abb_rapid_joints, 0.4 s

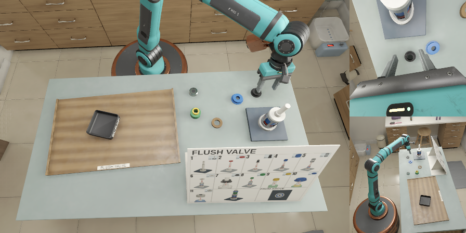R joints -16 9 88 -9 75 -134, 764 161 980, 18 -11 -98, -48 -88 1, 56. Base. Camera 868 -363 1688, -31 20 -93, 60 80 -3
MoveAbsJ [-15.6,8.6,88.1,-9.2,74.6,-134.2], vmax, fine, tool0;
g_MoveTo 55.9;
Set_base [0.0,0.0,0.0];

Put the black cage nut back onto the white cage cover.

MoveAbsJ [-14.6,10.1,92.0,-0.1,77.4,-139.5], vmax, fine, tool0;
Set_base [0.1,-0.1,0.0];
